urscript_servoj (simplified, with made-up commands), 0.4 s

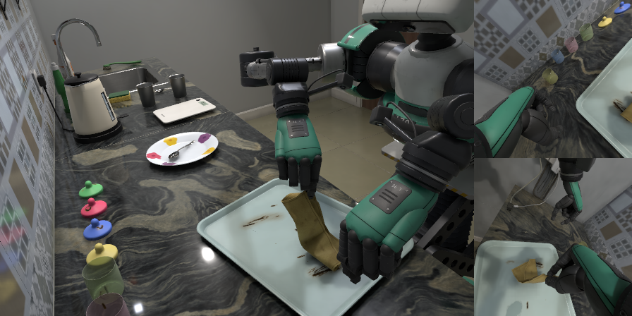R joints 105 25 -78 104 87 -66 14, 460 93 133, 0 1 -100, 40 92 1, 0, tips 15 38 125, 16 52 126, 6 44 68, -10 42 60, -21 40 54. L joints 74 77 -42 122 72 -82 40, 501 297 135, 0 0 -100, -100 1 0, 18, tips 15 -24 125, 15 -69 126, 6 -44 75, -10 -40 66, -21 -39 60. Torso joints 181. Camera 771 584 521, -30 -83 -47, -91 40 -13
right: servoj([1.8311, 0.4435, -1.3585, 1.8156, 1.5233, -1.1445, 0.2492])
right: rq_move(255)
right: set_thumb([0.015, 0.038, 0.125])
right: set_index([0.016, 0.052, 0.126])
right: set_middle([0.006, 0.044, 0.068])
right: set_ring([-0.010, 0.042, 0.060])
right: set_little([-0.021, 0.040, 0.054])
left: servoj([1.2943, 1.3433, -0.7402, 2.1249, 1.2481, -1.4386, 0.6961])
left: rq_move(208)
left: set_thumb([0.015, -0.024, 0.125])
left: set_index([0.015, -0.069, 0.126])
left: set_middle([0.006, -0.044, 0.075])
left: set_ring([-0.010, -0.040, 0.066])
left: set_little([-0.021, -0.039, 0.060])
set_torso([0.181])

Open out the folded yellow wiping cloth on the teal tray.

right: servoj([1.6912, 0.5832, -1.3177, 1.8111, 1.7085, -1.1457, -0.2598])
right: set_thumb([0.015, 0.048, 0.122])
right: set_index([0.018, 0.046, 0.124])
right: set_ring([-0.010, 0.041, 0.060])
left: set_thumb([0.014, -0.024, 0.124])
left: set_middle([0.006, -0.043, 0.075])
left: set_ring([-0.009, -0.040, 0.066])
